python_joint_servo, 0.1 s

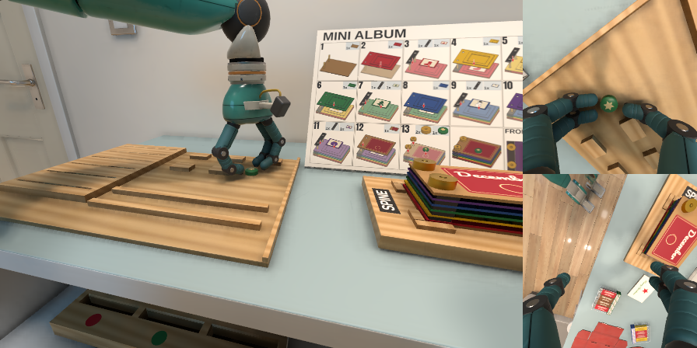R joints 106 74 -66 116 106 -95 27, 422 -194 1029, 1 0 -100, 75 66 0, 114, tips 0 -66 146, 12 65 147, -12 65 147. L joints 89 69 -73 96 90 -81 27, 523 264 872, 2 -1 -100, -94 34 -2, 30, tips 0 24 130, 12 -23 131, -12 -23 131. Torso joints 441. Base. Head 30 21. Camera 185 47 1019, 81 47 -36, 50 -87 0
right.servo_j([1.851, 1.289, -1.154, 2.032, 1.854, -1.664, 0.471])
right.gripper.move(0.114)
right.move_thumb(0.000, -0.066, 0.146)
right.move_index(0.012, 0.065, 0.147)
right.move_middle(-0.012, 0.065, 0.147)
left.servo_j([1.554, 1.202, -1.271, 1.672, 1.568, -1.409, 0.470])
left.gripper.move(0.030)
left.move_thumb(0.000, 0.024, 0.130)
left.move_index(0.012, -0.023, 0.131)
left.move_middle(-0.012, -0.023, 0.131)
torso.move(0.441)
base.move(0.000, 0.000, 0.000)
head.move(0.523, 0.365)

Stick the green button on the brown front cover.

right.gripper.move(0.113)
left.servo_j([1.547, 1.200, -1.273, 1.672, 1.562, -1.400, 0.471])
head.move(0.524, 0.364)
